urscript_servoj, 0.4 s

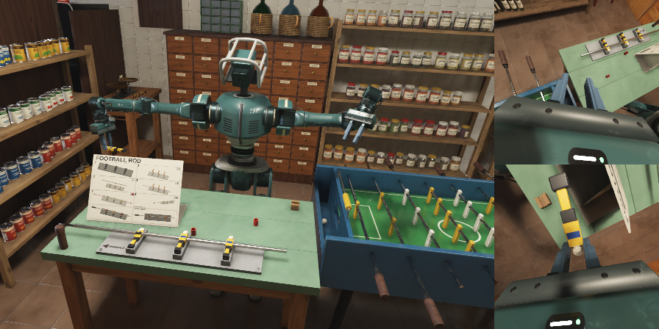R joints 102 105 -85 84 -86 104 -93, 271 -630 269, 9 13 -99, 96 -28 5, 25. L joints 106 87 -68 89 112 -91 154, 429 468 456, 55 -40 -73, -58 -81 0, 32. Torso joints 490. Base. Camera 1702 161 927, -90 -7 -44, -10 99 4
servoj([1.7825, 1.8291, -1.4911, 1.4735, -1.4995, 1.8117, -1.6206]) # right
rq_move(197) # right
servoj([1.8567, 1.5255, -1.1855, 1.5537, 1.9620, -1.5827, 2.6952]) # left
rq_move(182) # left
set_torso([0.490])
set_base([0.000, 0.000, 0.0000])

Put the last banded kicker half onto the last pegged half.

servoj([1.7799, 1.6134, -1.3882, 1.4612, -1.4796, 1.8243, -1.1178]) # right
rq_move(255) # right
servoj([1.8572, 1.5247, -1.1851, 1.5527, 1.9619, -1.5843, 2.6957]) # left
